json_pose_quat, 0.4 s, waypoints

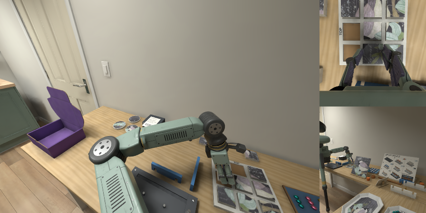R 623 -65 62, 7 -41 -91, -99 -15 -1, 55. Base. Camera 237 42 527, 78 41 -47, 46 -89 0
{"arm": {"position": [0.623, -0.065, 0.062], "rotation": [0.138, 0.739, -0.639, 0.164], "gripper": 0.055}, "base": [0.000, 0.000, 0.000]}

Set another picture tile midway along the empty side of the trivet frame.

{"arm": {"position": [0.623, -0.065, 0.059], "rotation": [0.138, 0.739, -0.639, 0.163], "gripper": 0.046}}
